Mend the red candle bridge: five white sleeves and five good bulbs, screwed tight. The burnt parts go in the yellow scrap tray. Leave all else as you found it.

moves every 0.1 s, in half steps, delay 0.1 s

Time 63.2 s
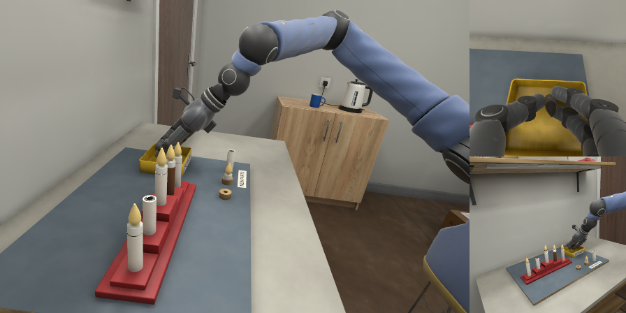C522 R462579423438578504507500600006t500485676i515515678m485513678e581486501

R503496498t500498500i500502500m500502500
Rt500497500i500503500m500503500
Rt500496500i500504500m500504500
Rt500492500i500509500m500511500
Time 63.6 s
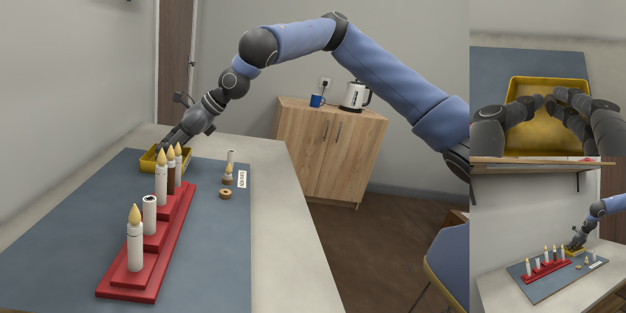C522 R462579423437578504507500600012t500482677i515518678m485515678e581486501

Ri500506500m500509500
Rm500506500
hold
hold
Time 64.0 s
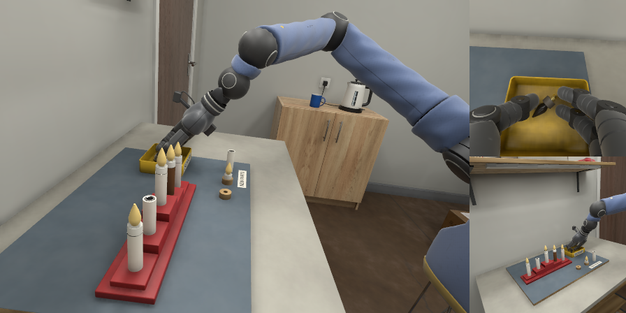C522 R462579423437578504507500600027t500475677i515524678m485524678e581486501

hold
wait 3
R502494499
hold
hold
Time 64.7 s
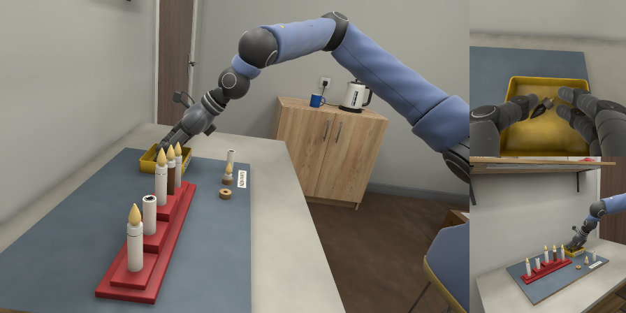C522 R462578423437578504507500600027t500474677i515524678m485524678e581486501

hold
R502474496e506490499
R502446496e513478495
R507420492497504499500e517470493
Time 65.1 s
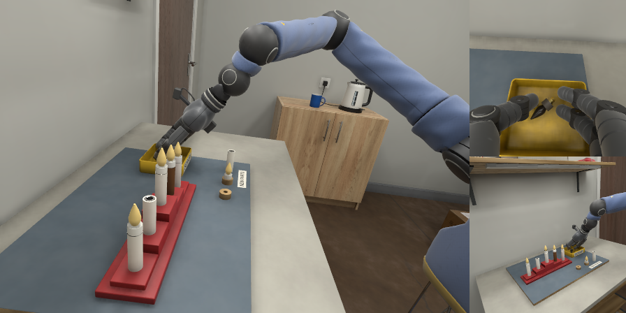C522 R462573423437578504507500600027t500474677i515524678m485524678e583483501

R514410485491514496500e514466488
R528418468476534491500e502466476
R539438452463552484500e492470466
R544452445460560482500e486472460
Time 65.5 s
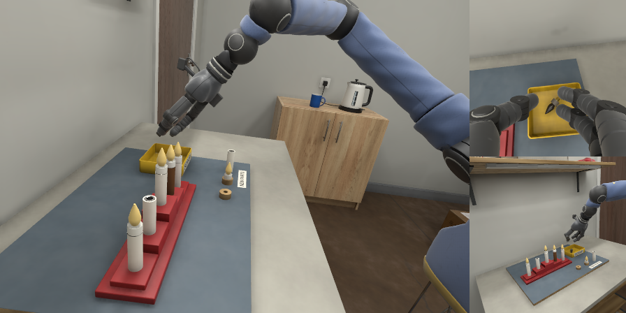C522 R467557416443582504530516594027t500474677i515524678m485524678e584475496

R548456440459566480500e493458451
R549456442460568479500e499448445
R549456442465568479500e504444442
R548458440467570479500e504446438
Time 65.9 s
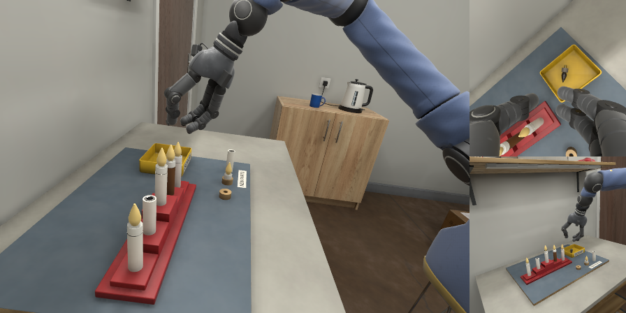C522 R478547404457590503574533559027t500474677i515524678m485524678e584463484

R547460441469572478500e508442433
R539464443472572479500e506446430
R527468443476574479500e498456428
R511478443479574480500e481470423
